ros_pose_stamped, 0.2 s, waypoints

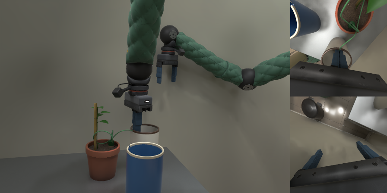R 813 85 1135, 0 0 -100, 0 100 0, 110. L 688 430 1000, 0 0 -100, 94 -34 -1, 1. Camera 197 992 1248, 62 -76 -18, -77 -64 5
right_pose: {position: {x: 0.8130, y: 0.0846, z: 1.1351}, orientation: {x: 0.000, y: -1.000, z: 0.001, w: 0.001}}
right_gripper: {position: 0.1100}
left_pose: {position: {x: 0.6880, y: 0.4295, z: 0.9997}, orientation: {x: -0.817, y: -0.576, z: 0.001, w: 0.002}}
left_gripper: {position: 0.0007}

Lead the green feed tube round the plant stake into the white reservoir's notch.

right_pose: {position: {x: 0.8129, y: 0.0847, z: 1.1351}, orientation: {x: 0.000, y: -1.000, z: 0.001, w: 0.000}}
left_pose: {position: {x: 0.6886, y: 0.4299, z: 0.9958}, orientation: {x: -0.817, y: -0.576, z: 0.001, w: 0.002}}
left_gripper: {position: 0.0000}
